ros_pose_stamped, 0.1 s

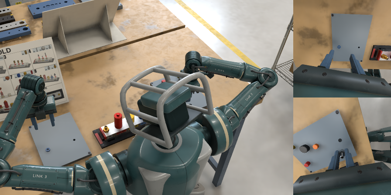R 304 -290 77, 0 0 -100, -98 21 0, 18. L 378 314 146, 1 0 -100, -19 -98 0, 50. Base. Camera -505 400 1138, 60 -36 -72, -48 -87 3
right_pose: {position: {x: 0.3045, y: -0.2895, z: 0.0765}, orientation: {x: 0.630, y: -0.777, z: 0.000, w: 0.000}}
right_gripper: {position: 0.0179}
left_pose: {position: {x: 0.3776, y: 0.3139, z: 0.1458}, orientation: {x: 0.995, y: -0.098, z: 0.003, w: 0.000}}
left_gripper: {position: 0.0505}
base: {forward: 0.0000, left: 0.0000, turn_left: 0.000}

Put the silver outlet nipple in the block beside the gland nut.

right_pose: {position: {x: 0.3077, y: -0.2592, z: 0.0885}, orientation: {x: 0.752, y: -0.659, z: 0.000, w: 0.000}}
right_gripper: {position: 0.0000}
left_pose: {position: {x: 0.3778, y: 0.3139, z: 0.1455}, orientation: {x: 0.995, y: -0.098, z: 0.003, w: 0.001}}
base: {forward: -0.0002, left: -0.0001, turn_left: 0.000}
